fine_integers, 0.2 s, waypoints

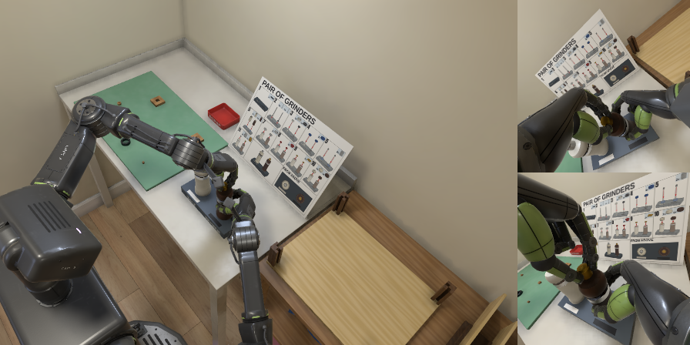R 519 95 109, -12 81 -57, 99 15 0, 41, tips 15 17 125, 24 73 126, 6 73 124, -10 43 56, -22 42 51. L 517 102 184, 0 0 -100, -100 0 0, 12, tips 15 -32 124, 24 -58 126, 7 -59 125, -10 -40 60, -21 -39 54. Base. Camera 82 -447 1113, 46 44 -78, 75 -65 7
51869,9468,10922,-15029,-17391,-7792,4111,1508,1705,12455,2359,7308,12562,574,7323,12431,-1019,4273,5568,-2184,4154,5124,51728,10153,18424,22146,-22236,20,1190,1453,-3165,12427,2398,-5799,12570,670,-5910,12512,-985,-3981,5984,-2106,-3946,5428,0,0,0

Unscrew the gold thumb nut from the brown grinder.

51886,9435,10894,-15027,-17387,-7801,2660,1657,4908,11560,2204,5852,12235,536,5708,11914,-1054,4222,5606,-2110,4064,5214,51779,10057,18397,26798,-16364,-35,0,1648,-4590,11928,2188,-4865,12248,622,-5163,12197,-994,-4035,5859,-2070,-3938,5332,-8,18,1
